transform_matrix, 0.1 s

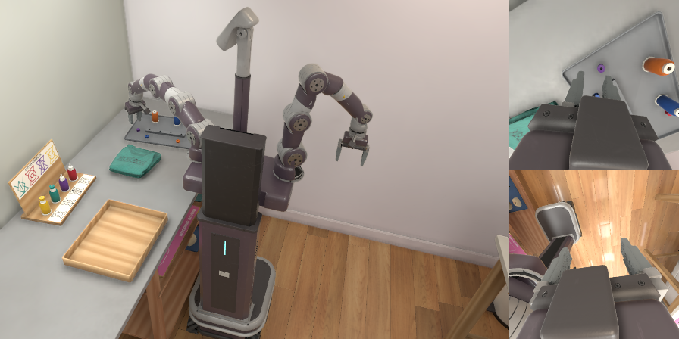R 170 -426 280, 0 0 -100, 0 -100 0, 94. L 412 692 92, 15 22 -96, 82 -58 -1, 37. Base. Camera -1285 -294 1316, 76 14 -63, 24 -97 7
right matrix: 1.000 0.000 -0.001 0.170 0.000 -1.000 0.001 -0.426 -0.001 -0.001 -1.000 0.280; gripper: 0.094
left matrix: 0.558 0.817 0.148 0.412 0.786 -0.577 0.223 0.692 0.268 -0.008 -0.964 0.092; gripper: 0.037
base: 0.000 0.000 0.000

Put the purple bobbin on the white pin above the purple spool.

right matrix: 1.000 0.000 -0.001 0.170 0.000 -1.000 0.000 -0.426 -0.001 0.000 -1.000 0.280
left matrix: 0.576 0.801 0.164 0.434 0.769 -0.598 0.224 0.692 0.277 -0.003 -0.961 0.059
